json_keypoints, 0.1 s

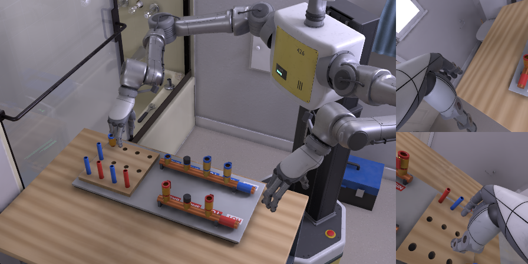R 728 -134 147, 0 2 -100, 85 53 1, 35, tips 13 15 134, 16 86 136, 7 47 80, -11 44 71. L 525 457 304, 0 0 -100, -100 0 0, 104, tips 9 10 133, 25 -112 135, 6 -113 135, -11 -113 131. Base. Camera 1162 1071 1230, -39 -66 -64, -86 52 0
{"right": {"points": [728.5, -135.7, 266.8, 704.7, -148.2, 146.7, 751.4, -119.0, 147.0], "thumb": [12.8, 15.4, 133.9], "index": [15.8, 85.9, 135.8], "middle": [6.9, 47.4, 79.7], "ring": [-10.7, 43.7, 71.2]}, "left": {"points": [525.2, 456.9, 424.1, 463.2, 456.6, 304.2, 586.9, 456.6, 303.9], "thumb": [8.8, 9.9, 133.1], "index": [24.9, -112.5, 134.8], "middle": [6.5, -112.6, 135.3], "ring": [-11.4, -113.2, 131.3]}, "base": [0.0, 0.0, 0.000]}

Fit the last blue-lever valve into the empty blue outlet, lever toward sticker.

{"right": {"points": [733.8, -185.2, 263.9, 710.4, -199.3, 143.8, 757.0, -169.9, 143.9], "thumb": [12.6, 15.2, 133.9], "index": [15.8, 85.7, 135.5], "middle": [6.9, 47.4, 79.1], "ring": [-10.6, 43.0, 70.5]}, "left": {"points": [525.3, 457.0, 423.8, 463.2, 456.8, 303.9, 586.9, 456.8, 303.7]}, "base": [0.1, -0.1, 0.000]}
